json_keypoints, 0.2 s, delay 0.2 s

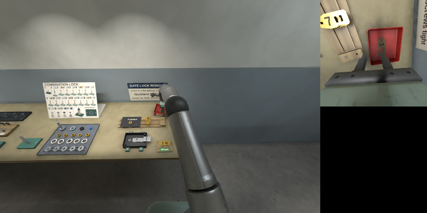R 759 136 84, 18 4 -98, 98 -13 18, 42. Camera 17 151 750, 76 1 -65, 1 -100 0
{"arm": {"points": [736.5, 131.9, 202.4, 728.3, 140.4, 79.0, 788.8, 132.4, 90.0]}}

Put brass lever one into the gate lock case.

{"arm": {"points": [636.4, 130.7, 206.6, 616.8, 136.5, 84.0, 681.3, 131.5, 90.7]}}
